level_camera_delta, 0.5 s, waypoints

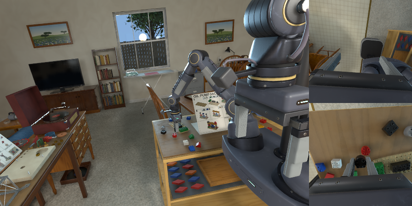R 94 580 1060, 0 100 0, -18 0 98, 30. L 180 199 264, 0 100 0, -16 0 99, 110. Base. Camera 661, -4 33 94, 99 11 0

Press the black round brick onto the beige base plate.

R507500698500482500470 L500500500500500500500 B500500500
